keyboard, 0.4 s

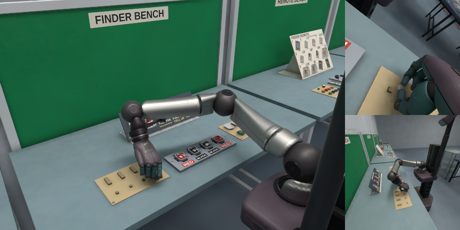R -78 615 730, -4 100 -3, 54 0 -84, 1, tips 18 34 106, 19 57 107, 7 44 66, -10 41 59, -22 41 53. Base. Camera 625, -1 46 89, 100 1 0

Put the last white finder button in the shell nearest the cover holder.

> d1 r1 x1
